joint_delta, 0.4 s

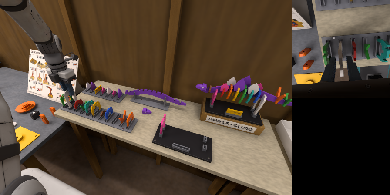R joints -41 36 100 0 44 41, 473 363 88, 0 0 -100, 0 -100 0, 22. Torso joints 505. Base. Camera 109 -178 471, 74 29 -61, 37 -93 1

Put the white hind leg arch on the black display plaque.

R500499500500501500478 B500500500
